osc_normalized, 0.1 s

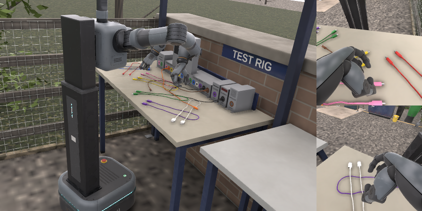R 280 -439 991, 4 -47 -88, -97 18 -14, 18, tips 17 22 108, 26 70 109, 6 44 75, -13 40 67. L 535 134 904, 5 47 -88, 93 31 22, 13, tips 17 -26 108, 26 -67 109, 6 -44 75, -13 -40 66. Base. Camera -994 -1365 1568, 69 60 -41, 68 -73 7

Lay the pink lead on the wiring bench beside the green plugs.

[0.000, 0.000, 0.000, 0.000, 0.000, 0.000, 0.61, 0.000, 0.000, 0.000, 0.000, 0.000, 0.000, 0.000, 0.000, 0.000, 0.000, 0.000, 0.000, 0.026, -0.026, -0.062, 0.000, 0.000, 0.000, 0.72, 0.000, 0.000, 0.000, 0.000, 0.000, 0.000, 0.000, 0.000, 0.000, 0.000, 0.000, 0.000, 0.000, 0.000, 0.000]
